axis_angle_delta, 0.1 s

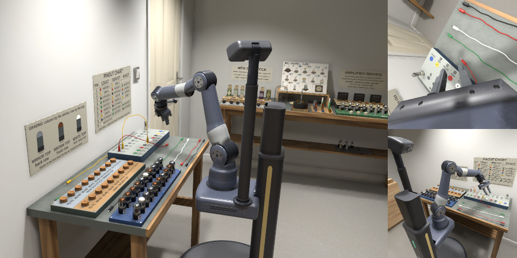R 469 -324 168, -1 -54 -84, -77 54 -34, 30. Base. Camera -168 1675 767, 21 -93 -29, -97 -23 3

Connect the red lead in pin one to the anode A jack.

position: -0.2 -0.4 -3.3; rotation: -0.15 0.68 0.72 9.1
